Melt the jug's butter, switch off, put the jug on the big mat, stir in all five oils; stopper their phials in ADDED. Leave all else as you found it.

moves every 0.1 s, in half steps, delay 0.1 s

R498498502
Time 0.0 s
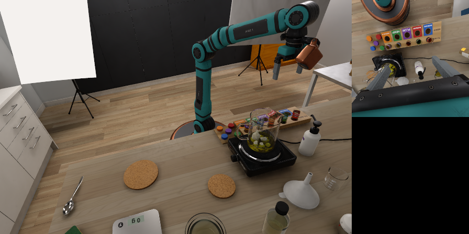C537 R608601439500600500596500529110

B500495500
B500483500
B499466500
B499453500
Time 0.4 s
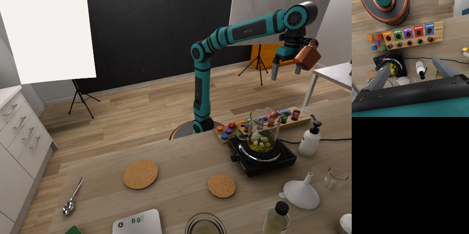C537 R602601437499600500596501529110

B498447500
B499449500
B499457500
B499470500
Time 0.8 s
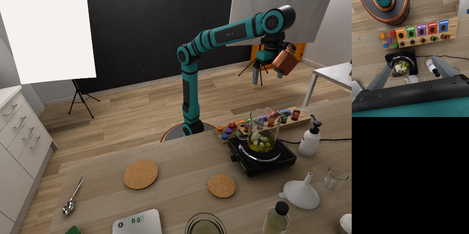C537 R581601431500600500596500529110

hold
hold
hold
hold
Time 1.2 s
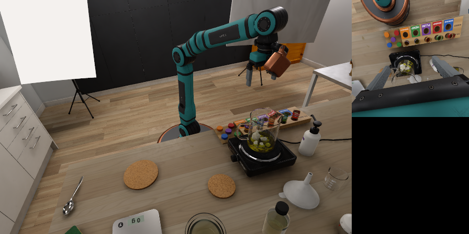C537 R578601431500600500596500529110

hold
R486504500502506500460
R474514501506512501460
R452528501512524501460
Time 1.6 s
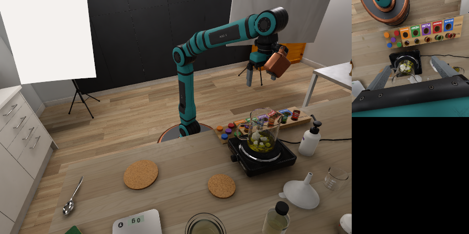C537 R577602431500600501597500526085

R436538499516532502461
R426546498520538502500
R426548496520540502500
R428548494520540502500
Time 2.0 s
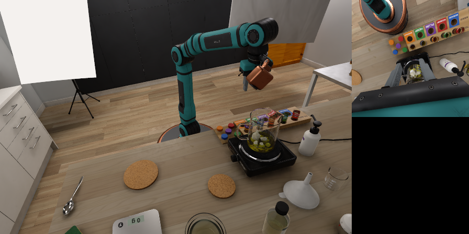C537 R565610430500599512600499505046

R433548490520540502500
R435548487520540502500
R440548483520540502500
R444546480520540502500
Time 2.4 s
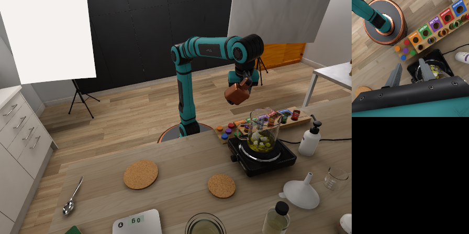C537 R554619428504597524598501480046

R448548478520538502500
R455548475520538502500
R457548471520538504500
R461546467520540504500
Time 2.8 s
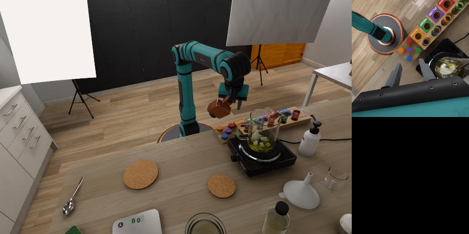C537 R546627424509594533592505461046

R466546464522540502500
R470546460522540502500
R475546457520540502500
R477548453520540502500
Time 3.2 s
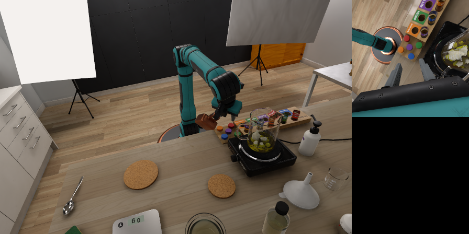C537 R541635417517589542579513441046

R481548450520540502500
R486548446520540502500
R490546443520540502500
R495546441520538502500
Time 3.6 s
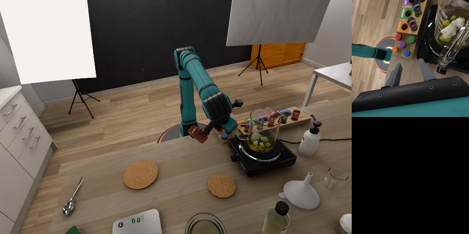C537 R537645407529583548560523423046

R499546437520538502500
R504546432520540502500
R506546428520540502500
R508546426520540502500
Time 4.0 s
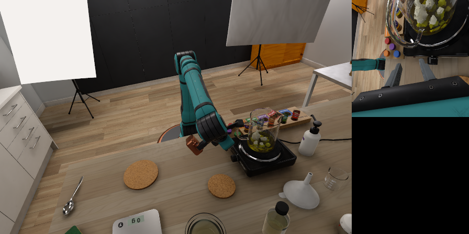C537 R537653395539577550540534415046

R510546431520538502500
R514542451514530502500
R515538474510520501500
R513524493504510500500
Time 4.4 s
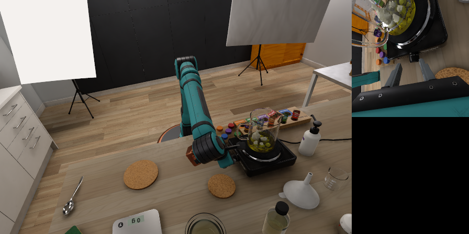C537 R539661385548573549523543413046

hold
hold
hold
hold
hold
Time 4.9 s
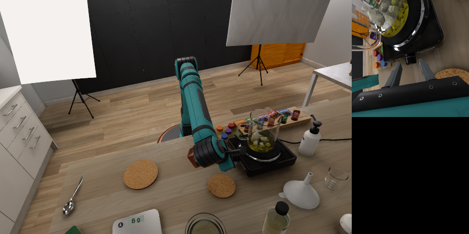C537 R540663385549573548522544413046

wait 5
R502496504
hold
hold
hold
R505508509
R508520515
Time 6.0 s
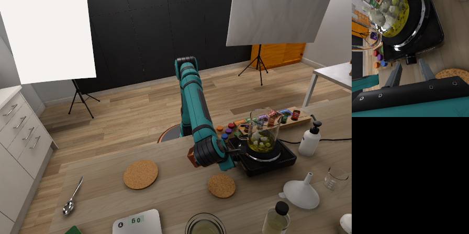C537 R541663385549573548522544413046

R514528520
R516528520
R513518513
R507508509
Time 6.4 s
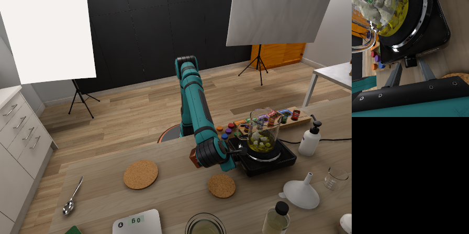C537 R543668388549573548522544413046

hold
R502498502500500500460
R502498502500500500460
R502498502500500500464
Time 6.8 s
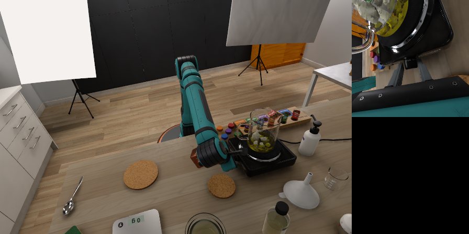C537 R543668388549573548521544413032

hold
hold
R502498502494500499500
R502498502486500496500
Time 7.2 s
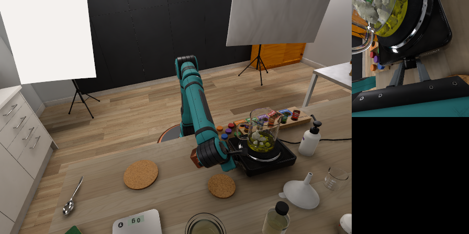C537 R543668388549573548521543412032

R502498500475500493500
R502498500465500492500
R502498500459500489500
R502498500457500489500
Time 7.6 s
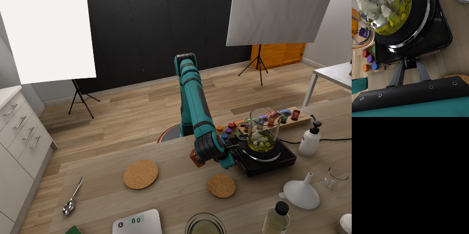C537 R543669388552578533523525406032

R502498500457500489500
R502498500455500489500
R500498500455500489500
R500498500455500489500
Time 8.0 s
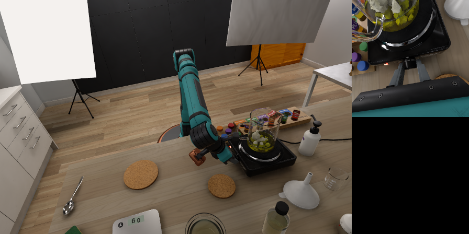C537 R543669387557581514523501403032

R500498500457500489500
R502498500457498489500
R502496500457500491500
R502496500457500491500
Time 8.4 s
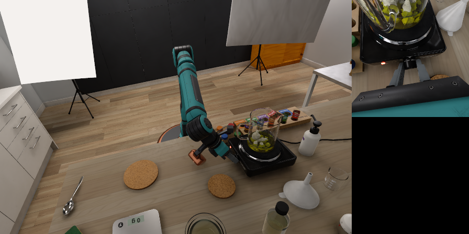C537 R544669387563577490522470407032

R500496502457500491500
R500496502457500489500
R500496504465500492500
R500496504475500493500
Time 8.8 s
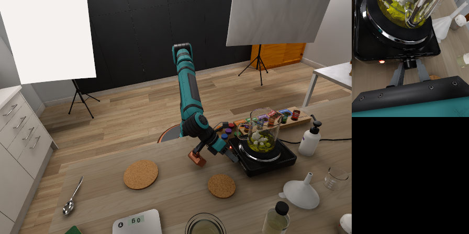C537 R544668386567569473520448417032

R500496504486500496500
hold
hold
hold
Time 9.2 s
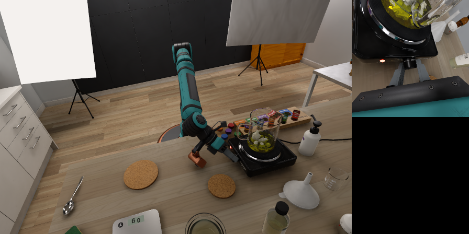C537 R544668386568565467519441422032

hold
hold
hold
hold
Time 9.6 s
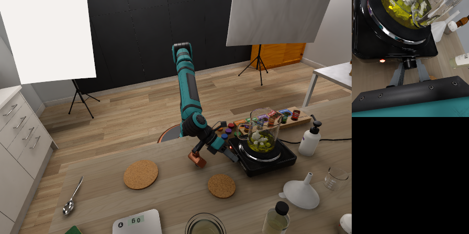C537 R544668386568565467519441422032

hold
hold
hold
hold
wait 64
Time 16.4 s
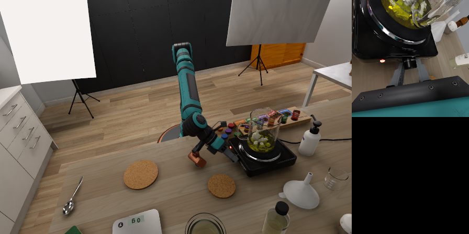C537 R544668386568565467519441422031

hold
hold
hold
hold
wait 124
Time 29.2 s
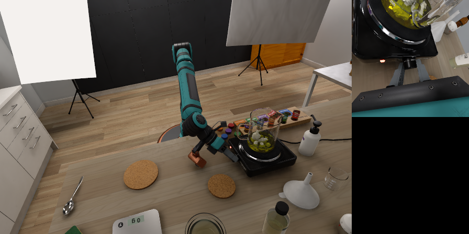C537 R544668386568565467519441422031

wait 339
R500498504
hold
hold
hold
hold
hold
hold
hold
hold
hold
hold
hold
hold
hold
hold
hold
hold
hold
hold
hold
hold
hold
hold
hold
hold
hold
hold
hold
hold
hold
hold
hold
hold
hold
hold
hold
hold
hold
hold
hold
hold
hold
hold
hold
hold
hold
hold
hold
hold
hold
hold
hold
hold
hold
hold
hold
hold
hold
hold
hold
hold
hold
hold
hold
hold
hold
hold
hold
hold
hold
hold
hold
hold
hold
hold
hold
hold
hold
hold
hold
hold
hold
hold
hold
hold
hold
hold
hold
hold
hold
hold
hold
hold
hold
hold
hold
hold
hold
hold
hold
hold
hold
hold
hold
hold
hold
hold
hold
hold
hold
hold
hold
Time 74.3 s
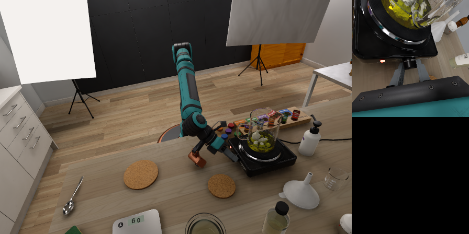C537 R544668386568565467519441421031

hold
hold
hold
hold
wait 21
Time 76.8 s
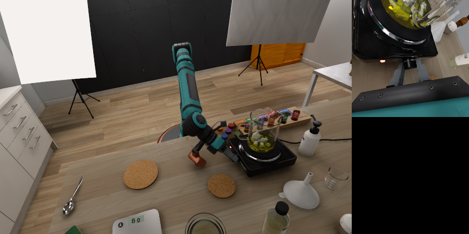C537 R544668386568565467519441421031

hold
hold
hold
hold
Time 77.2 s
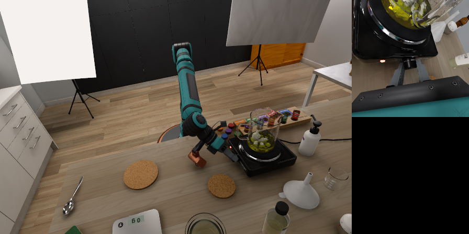C537 R544668386568565467519441421031

hold
hold
hold
hold
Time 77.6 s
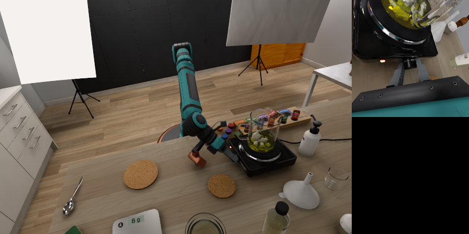C537 R544668386568565467519441421031

hold
hold
hold
hold
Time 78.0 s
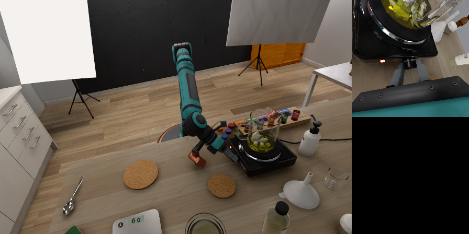C537 R544668386568565467519441421031

hold
hold
hold
hold
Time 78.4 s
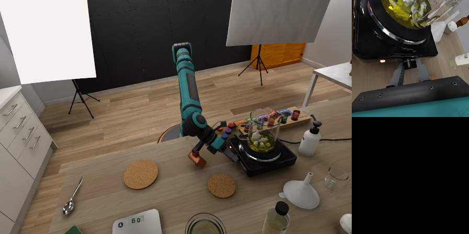C537 R544668386568565467519441421031

hold
hold
hold
hold
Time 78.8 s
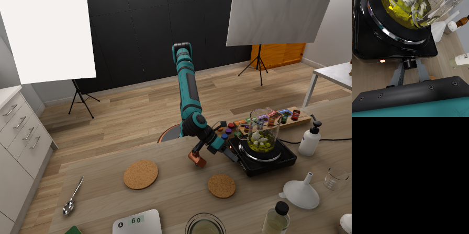C537 R544668386568565467519441421031

hold
hold
hold
hold
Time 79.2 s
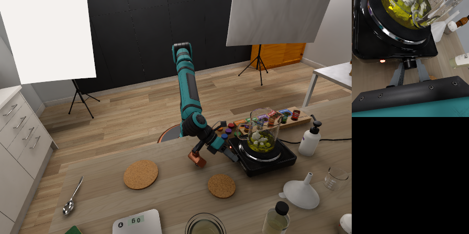C537 R544668386568565467519441421031

hold
hold
hold
hold
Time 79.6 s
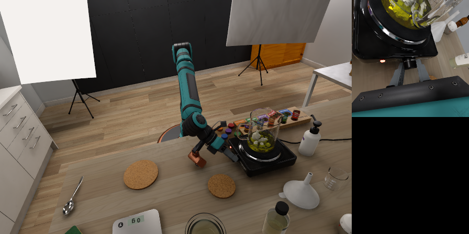C537 R544668386568565467519441421031

hold
hold
hold
hold
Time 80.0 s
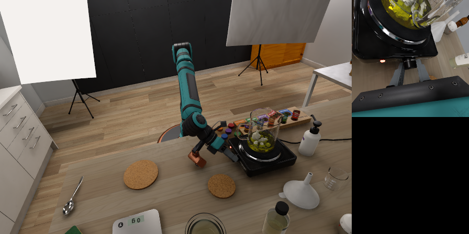C537 R544668386568565467519441421031

hold
hold
hold
hold
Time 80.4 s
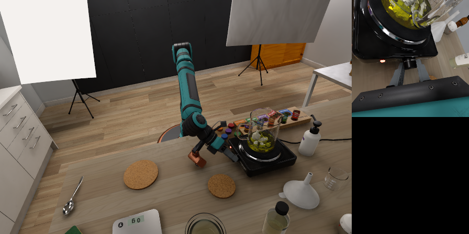C537 R544668386568565467519441421031

hold
hold
hold
hold
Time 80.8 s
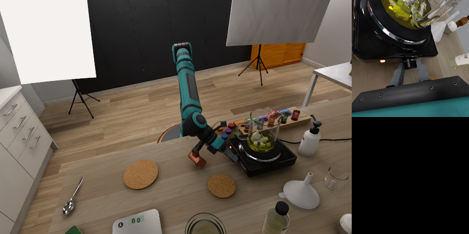C537 R544668386568565467519441421031

hold
hold
hold
hold
